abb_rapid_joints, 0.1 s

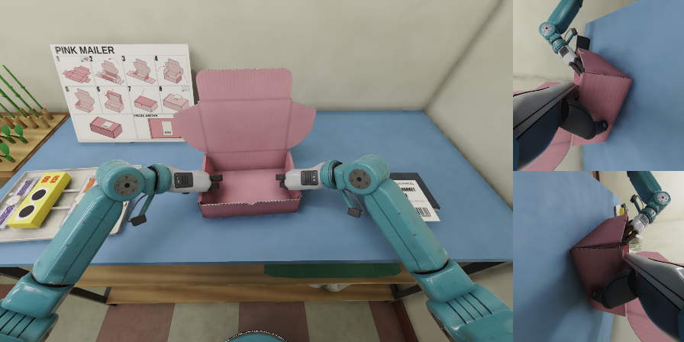R joints 32 23 -25 108 50 -64 -74, 550 -102 25, 62 5 -78, -5 100 3, 4, tips 13 42 122, 21 61 123, 4 62 124. L joints 27 29 -20 113 55 -64 -68, 532 144 32, 58 -5 -81, -5 99 -9, 14, tips 15 -39 123, 21 -68 124, 4 -67 123. Torso joints 214. Base. Head 0 50. Camera 184 1 503, 64 0 -76, 0 -100 0
T_ROB_R: MoveAbsJ [31.8,22.8,-25.0,107.5,50.2,-64.5,-73.6], vmax, fine, tool0;
T_ROB_R: g_MoveTo 3.7;
T_ROB_R: Set_thumb [12.9,42.5,122.3];
T_ROB_R: Set_index [20.5,60.7,123.0];
T_ROB_R: Set_middle [4.4,61.6,124.0];
T_ROB_L: MoveAbsJ [27.3,29.0,-20.3,112.9,54.5,-63.6,-67.8], vmax, fine, tool0;
T_ROB_L: g_MoveTo 13.5;
T_ROB_L: Set_thumb [15.3,-39.1,122.6];
T_ROB_L: Set_index [20.8,-67.9,124.0];
T_ROB_L: Set_middle [3.9,-67.4,123.4];
Set_torso [213.8];
Set_base [0.0,0.0,0.0];
Set_head [0.0,49.9];

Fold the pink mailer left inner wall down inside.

T_ROB_R: MoveAbsJ [31.5,22.7,-25.3,106.4,50.4,-63.8,-74.6], vmax, fine, tool0;
T_ROB_R: g_MoveTo 0.0;
T_ROB_R: Set_thumb [21.5,65.5,111.3];
T_ROB_R: Set_index [20.1,50.2,119.3];
T_ROB_R: Set_middle [4.1,54.2,120.7];
T_ROB_L: MoveAbsJ [27.0,28.7,-20.2,112.6,54.8,-63.2,-69.2], vmax, fine, tool0;
T_ROB_L: g_MoveTo 0.0;
T_ROB_L: Set_thumb [18.8,-64.4,110.7];
T_ROB_L: Set_index [20.2,-59.6,121.5];
T_ROB_L: Set_middle [4.0,-63.1,122.3];
Set_head [0.1,49.9];
